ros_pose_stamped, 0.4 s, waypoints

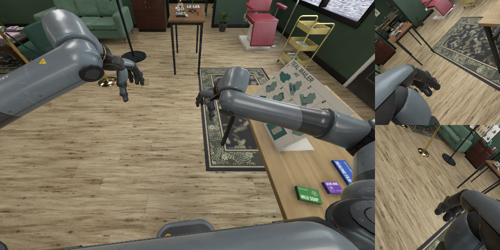R 559 -129 191, -1 0 -100, 94 34 -2, 82, tips 17 -3 124, 28 96 125, 6 96 125, -17 97 121. L 561 147 321, -1 0 -100, -94 34 1, 83, tips 17 3 124, 28 -96 125, 6 -97 125, -17 -97 121. Base. Head -6 50. Camera 131 -7 622, 63 -6 -77, -10 -100 0
right_pose: {position: {x: 0.5594, y: -0.1290, z: 0.1907}, orientation: {x: -0.574, y: -0.819, z: 0.006, w: 0.005}}
right_gripper: {position: 0.0825}
right_thumb: {thumb_x: 0.0169, thumb_y: -0.0027, thumb_z: 0.1235}
right_index: {index_x: 0.0281, index_y: 0.0965, index_z: 0.1249}
right_middle: {middle_x: 0.0056, middle_y: 0.0962, middle_z: 0.1248}
right_ring: {ring_x: -0.0171, ring_y: 0.0966, ring_z: 0.1208}
left_pose: {position: {x: 0.5609, y: 0.1466, z: 0.3208}, orientation: {x: 0.573, y: -0.819, z: -0.004, w: 0.005}}
left_gripper: {position: 0.0828}
left_thumb: {thumb_x: 0.0171, thumb_y: 0.0029, thumb_z: 0.1236}
left_index: {index_x: 0.0281, index_y: -0.0963, index_z: 0.1249}
left_middle: {middle_x: 0.0056, middle_y: -0.0966, middle_z: 0.1250}
left_ring: {ring_x: -0.0171, ring_y: -0.0970, ring_z: 0.1214}
base: {forward: 0.0000, left: 0.0000, turn_left: 0.000}
head: {pan: -0.098, tilt: 0.880}

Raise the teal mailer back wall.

right_pose: {position: {x: 0.5561, y: -0.1291, z: 0.1927}, orientation: {x: -0.574, y: -0.819, z: 0.005, w: 0.003}}
right_gripper: {position: 0.0826}
right_thumb: {thumb_x: 0.0168, thumb_y: -0.0027, thumb_z: 0.1235}
right_index: {index_x: 0.0279, index_y: 0.0966, index_z: 0.1249}
right_middle: {middle_x: 0.0056, middle_y: 0.0963, middle_z: 0.1248}
right_ring: {ring_x: -0.0168, ring_y: 0.0968, ring_z: 0.1208}
left_pose: {position: {x: 0.5571, y: 0.1464, z: 0.3229}, orientation: {x: 0.573, y: -0.819, z: -0.003, w: 0.003}}
left_gripper: {position: 0.0832}
left_thumb: {thumb_x: 0.0170, thumb_y: 0.0029, thumb_z: 0.1236}
left_index: {index_x: 0.0278, index_y: -0.0968, index_z: 0.1247}
left_middle: {middle_x: 0.0056, middle_y: -0.0967, middle_z: 0.1250}
left_ring: {ring_x: -0.0166, ring_y: -0.0972, ring_z: 0.1214}
base: {forward: 0.0027, left: 0.0000, turn_left: -0.028}
